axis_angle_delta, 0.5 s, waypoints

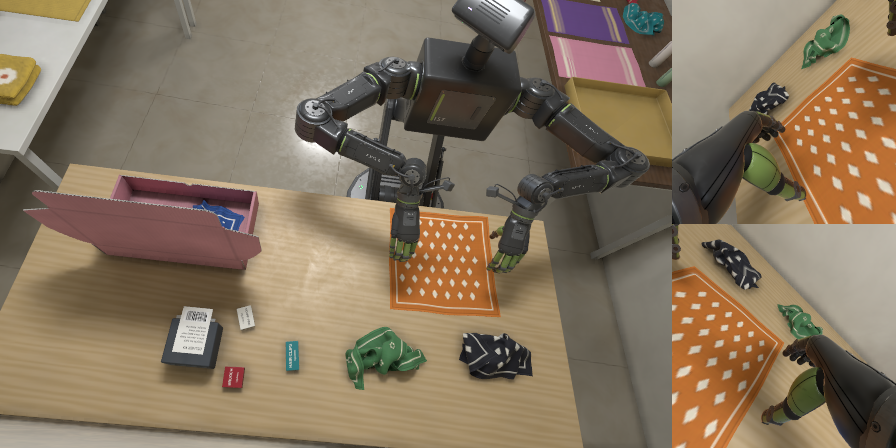R 496 -137 116, 2 -1 -100, 99 12 2, 88, tips 15 -5 124, 21 98 126, 4 98 125, -12 99 122, -27 99 105. L 495 132 115, 1 0 -100, -99 12 -1, 88, tips 14 5 125, 21 -98 126, 4 -98 126, -13 -99 121, -27 -97 106. Base. Camera 928 -388 1082, -43 5 -90, -9 99 10

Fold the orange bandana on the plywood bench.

right position: 0.6 1.6 -6.3; rotation: -0.01 -0.13 -0.99 7.2; thumb: 0.0 0.0 0.0; index: 0.0 0.0 0.0; middle: 0.0 0.0 0.0; ring: 0.0 0.0 0.0; little: 0.0 0.0 0.0
left position: 0.1 1.4 -6.5; rotation: -0.02 -0.15 0.99 6.9; gripper: 8.8; thumb: 0.0 0.0 0.0; index: 0.0 0.0 0.0; middle: 0.0 0.0 0.0; ring: 0.0 0.0 0.0; little: 0.0 -0.2 0.0
base: 0.0 0.0 0.0
